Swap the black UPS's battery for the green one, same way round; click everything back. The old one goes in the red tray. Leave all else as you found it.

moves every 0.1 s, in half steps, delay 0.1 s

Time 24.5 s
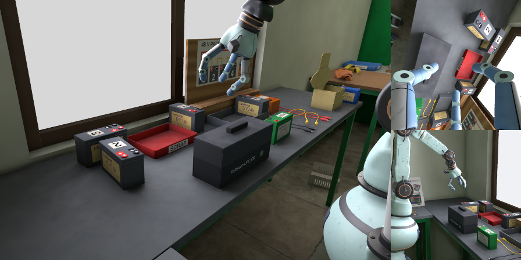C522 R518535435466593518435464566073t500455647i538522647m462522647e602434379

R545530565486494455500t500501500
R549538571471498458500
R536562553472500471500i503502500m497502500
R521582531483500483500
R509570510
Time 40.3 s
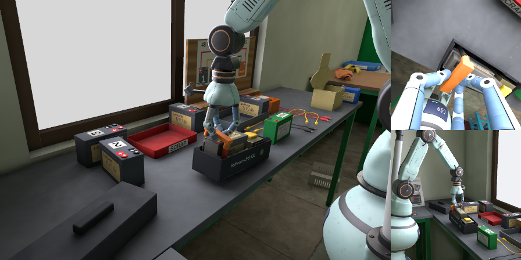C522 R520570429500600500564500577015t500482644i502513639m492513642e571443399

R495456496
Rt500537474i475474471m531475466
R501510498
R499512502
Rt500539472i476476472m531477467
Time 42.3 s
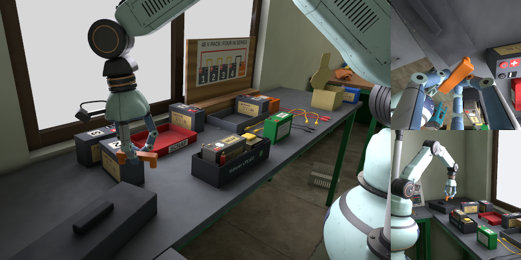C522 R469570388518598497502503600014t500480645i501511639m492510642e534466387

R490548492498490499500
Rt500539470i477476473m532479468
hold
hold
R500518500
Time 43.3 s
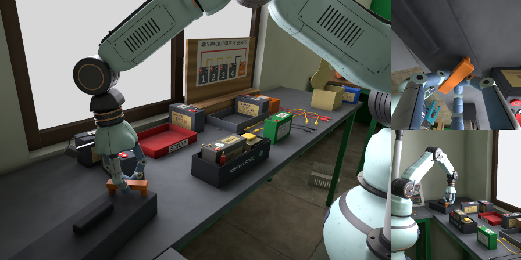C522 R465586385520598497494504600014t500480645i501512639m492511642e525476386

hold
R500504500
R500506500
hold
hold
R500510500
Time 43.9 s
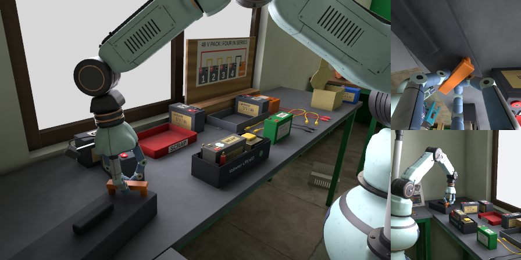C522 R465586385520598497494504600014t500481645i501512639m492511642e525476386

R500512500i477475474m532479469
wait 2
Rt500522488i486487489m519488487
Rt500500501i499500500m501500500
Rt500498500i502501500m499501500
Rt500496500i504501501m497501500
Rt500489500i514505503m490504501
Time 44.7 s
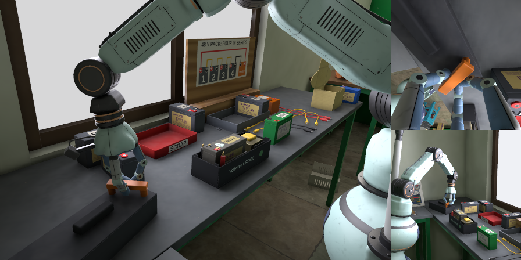C522 R465587385520598497493504600018t500479646i502514639m490513643e525476386

Rt500484501i519508506m485505503
Rt500490501i521504505m484505503
Ri517501504m488503503
Ri511502502
Ri511501503
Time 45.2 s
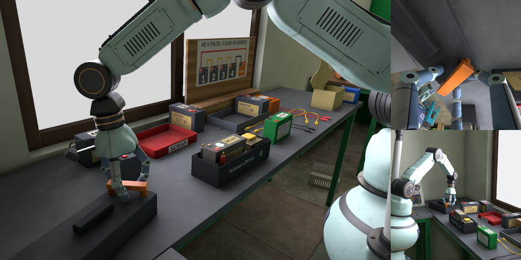C522 R465587385520598497494504600047t500465646i521518644m473517646e525477386

Ri512501503m498500500
Ri513501503
Rt500499500i514501503
Ri514501503
Ri514502503
R499490497t500488500i525509501m490506500
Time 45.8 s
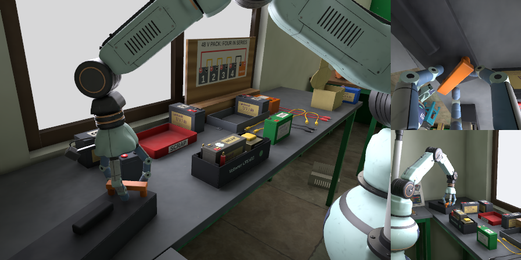C522 R465587385520598497494504600053t500464646i527517645m470518646e525476386

R499466497t500481500i535515499m483510500
R503438503500496506500i526514498
R513414511501488520500i504505499
R530410523505482534500i492499500
R548426538509480546500i490497501
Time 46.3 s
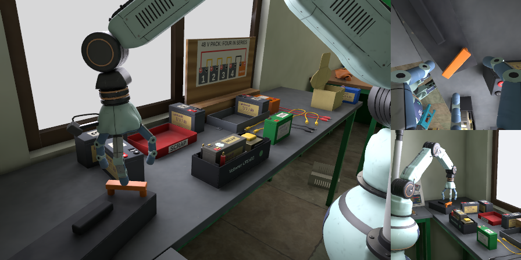C522 R467572387510600499487502599099t500446646i556530646m454527647e532467386

R564450553512480549500
R573474562516478544500i497499500
R576490565519476530500i498500500
R576498567518476515500
R574502567518476504500
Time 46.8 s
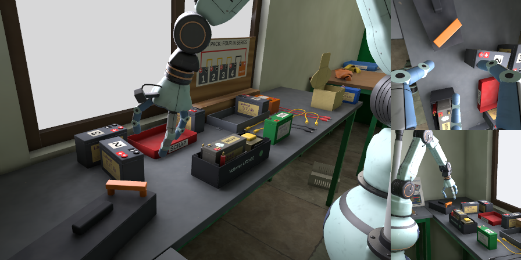C522 R484563402472596510469482593094t500445646i548527646m453527646e563444389

R571502568520476499500
R573502569520476497500
R575502569518476496500
R573500569513476488500
R573498570504476476500
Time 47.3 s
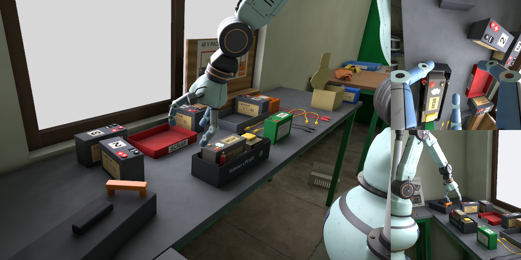C522 R504563421470594518448468580094t500445646i548528646m453528646e577439391

R570502572495476466500
R568504571486478461500
R563518567483480464500
R557536561482482472500
R538544541487486483500
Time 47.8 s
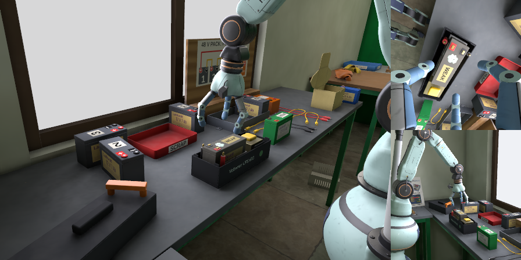C522 R523566438495600504427493568094t500445646i548528646m453528646e577440397

R517534519
R503522503
R501510498
R500504500
hold
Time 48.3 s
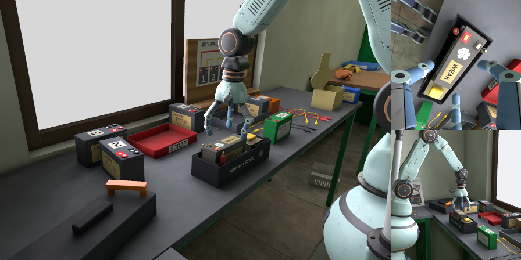C522 R527572442500600500423500564094t500445646i548528646m453528646e571444404

hold
hold
R497518503500502500500
R495536507500504500500
R495542507500504500500
R497538503
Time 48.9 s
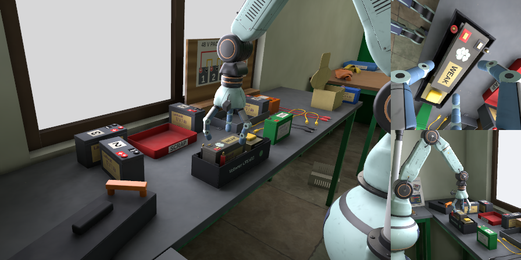C522 R527577443500600500425500566094t500445646i548528646m453528646e569446406

R500532500
R500526500
R500516500
hold
hold
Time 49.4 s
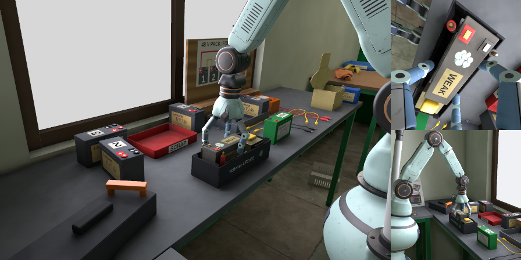C522 R526584443500600500425500566094t500445646i548528646m453528646e565450410

hold
Rt500520500i485491500m515491500
Rt500523503
Rt500529499
Rt500538488m505497500
Rt500539484i494495500m506495500
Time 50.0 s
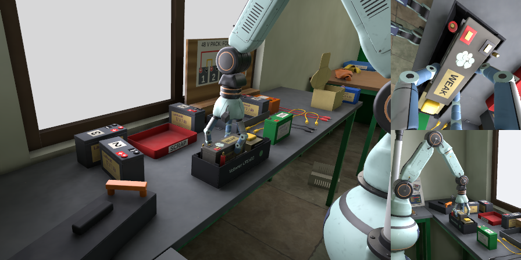C522 R527584443500600500425500566067t500459649i536522647m465522647e565450410

Rt500537484i491490499m508490499
Ri489483498m510484498
Ri488477495m512478495
Ri486472493m514473493
Ri485469491m514470491
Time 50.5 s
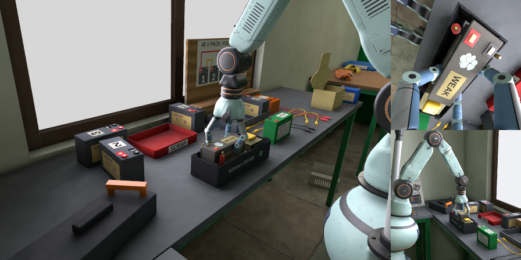C522 R527584442500600500425500566065t500464648i534525647m465524647e565450410

R496500505
hold
R499496502i498496499m503497499
R500474500i497493498m505495499
R500448500i496489497m507492498
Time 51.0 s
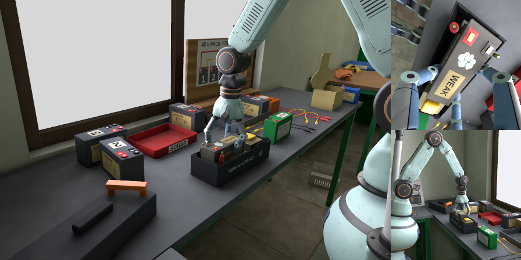C522 R527584443500600500425500566064t500462648i534523647m465522647e565450410

R497414503i494480496m509484497
R499378504i492472493m510476494
R499370504i489471493m509472493
R501408498i499498500m499496499
R498438499i504512504m495510503
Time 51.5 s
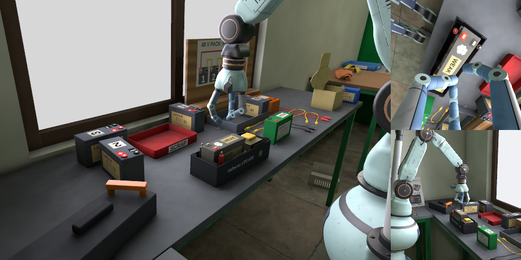C522 R527561443499600501425499566022t500497634i528503642m474505643e577441400

R499452502i506516505m493515505
R500470500i504511503m495511503
R501488498i502506501
hold
R499500502
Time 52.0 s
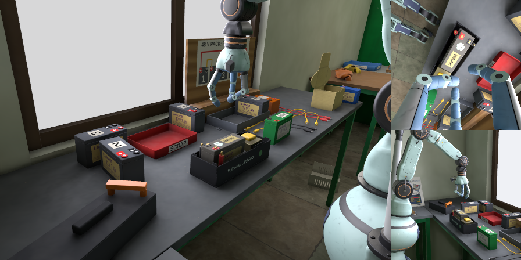C522 R527550443500600500425500566033t500498633i532517646m468517646e581439395

Ri501501500
Rm500501500
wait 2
R499522502500502500500t500460513i504502500m496502500
R499546502t500449514i514508500m486508500
R497558501t500453509i514508500m485508500
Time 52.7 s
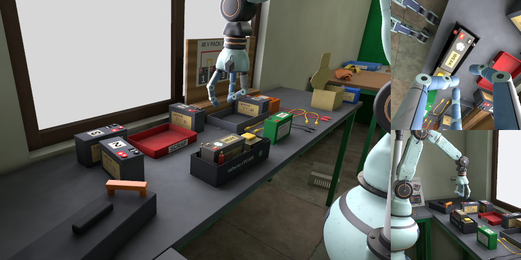C522 R527552443500600500425500567040t500492637i533519646m467519647e580439396

R497558503
R497556503500502500500t500492500i505503500
R499556502
R499546502m499501500
R499532502
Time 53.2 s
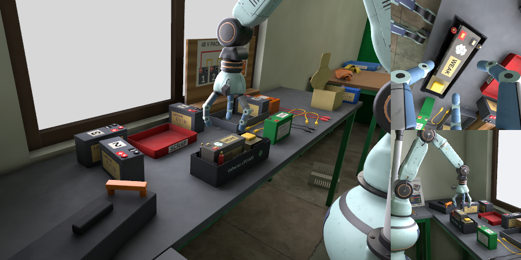C522 R526568444500600500426500567093t500445647i547527647m453527647e573443403

R499518502
R500508500
hold
hold
R500500500
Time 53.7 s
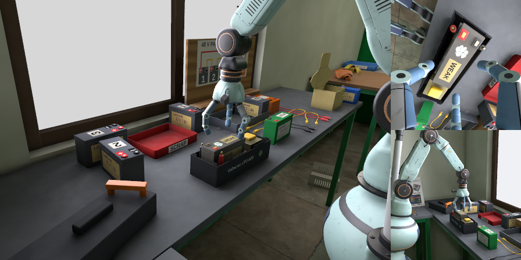C522 R526573444500600500426500567094t500445647i547527647m453527647e570445405

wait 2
R500518500
R498536499
R498540499
R500536500
R500532500
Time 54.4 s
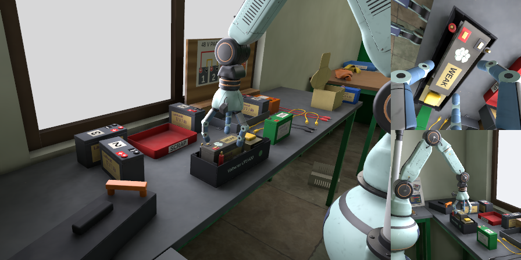C522 R526579444500600500426500567094t500445647i547527647m453527647e567448408

R500528500
R500516500
hold
hold
Rt500512500i492495500m508495500
Rt500529501i485492500m515491500
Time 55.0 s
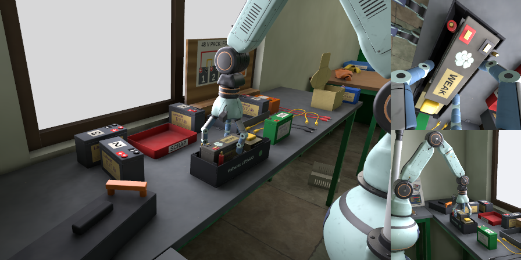C522 R526584444500600500426500567093t500445647i547527647m453527647e564450411

Rt500526502m514492500
Rt500535491
Rt500541482i493494499m507495499
Ri491490498m510491498
Ri488483497m513485497
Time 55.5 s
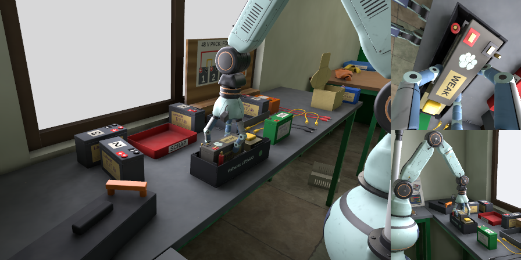C522 R527584443501600499426501567066t500465648i535526647m464525647e564450410

Ri486476495m515478495
Ri486471493m515473494
Ri485469492m515470492
hold
R497500503500500500500
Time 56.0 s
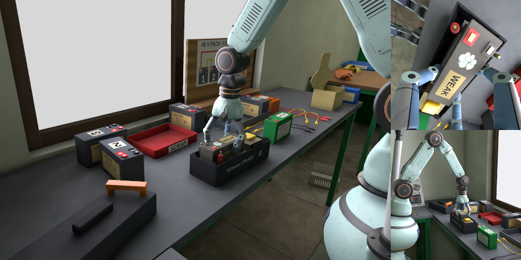C522 R526584444500600500426500568064t500462648i534523647m465522647e564450410

hold
R500494500
R503490499
R503482499
R501474498
R501468498
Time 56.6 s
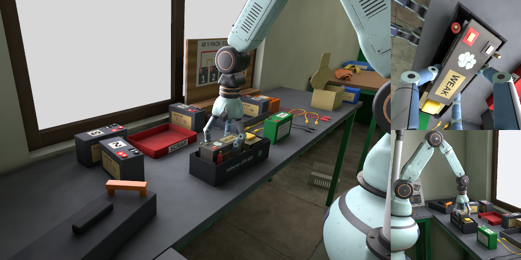C522 R526584444500600500426500568064t500462648i535523648m465522647e565450410

R502466501
R502458501
R502462501
R503474499
hold
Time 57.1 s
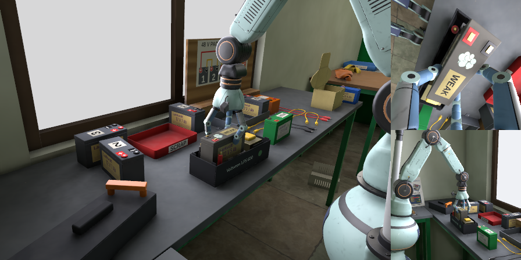C522 R526577444500600500427500568064t500462648i535522648m465522647e568447407

R500488500
hold
hold
hold
R502476501
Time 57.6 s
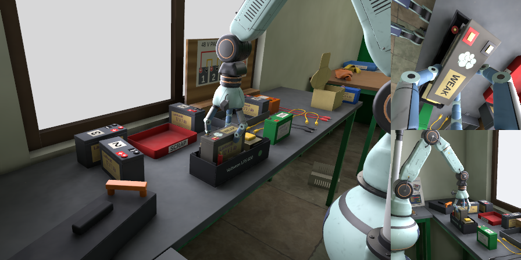C522 R526576444500600500427500568064t500462648i535522648m465522647e569446406

R502460501
R500446500
R500440500
R500436500
R501432498
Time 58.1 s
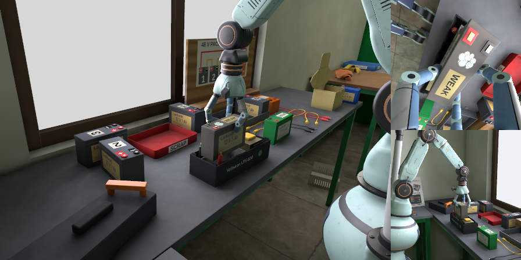C522 R526567444500600501426500568064t500462648i534522648m465522647e573443403

R501432498
R503434499
R502442501
R500452500
R501468498
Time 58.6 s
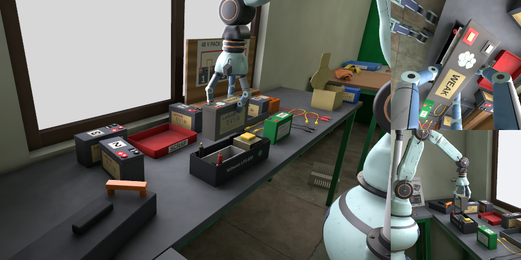C522 R526552444500600501426500568064t500462648i534522648m465522647e580439397

hold
R500488500i497495498m503496499
Ri496492497m505494498
Ri494488495m507490497
R503490499i494477495m508477495
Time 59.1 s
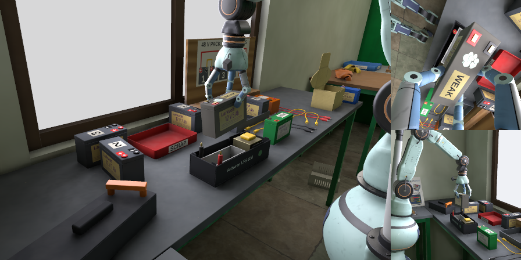C522 R526550444500600501426500568066t500469647i535530647m466530647e581439396

Ri493472495m511470494
Rm510471494
R497490503
R472490526
R442490549499500504500
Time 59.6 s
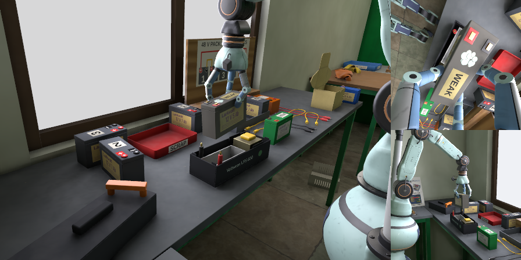C522 R525550445501600500426500568065t500466647i536526647m467528646e581439396

R423488566498498506500
R420490569498498506500
R421490572497498508500
R422488570497498508500
R419486571497498508500
